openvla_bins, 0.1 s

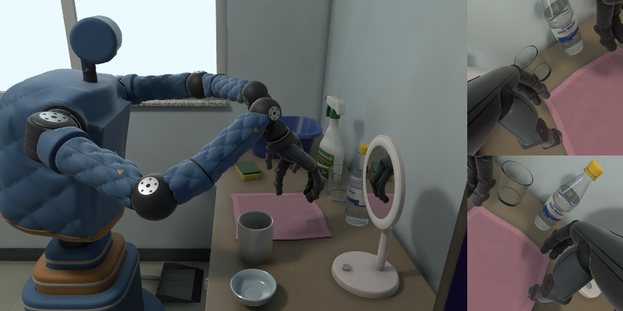R 150 88 920, -12 92 37, 99 9 11, 55, tips 17 11 124, 27 83 125, 6 84 124, -16 82 121. L 140 29 1065, -12 93 34, -99 -9 -9, 53, tips 17 -11 124, 27 -81 125, 6 -81 125, -16 -81 121. Camera 536, 0 -93 -38

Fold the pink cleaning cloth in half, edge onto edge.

137 136 133 129 130 126 124 128 134 128 128 126 128 128 128 128 128 127 128 137 136 132 125 128 125 131 128 127 128 128 128 128 128 128 128 128 128 128
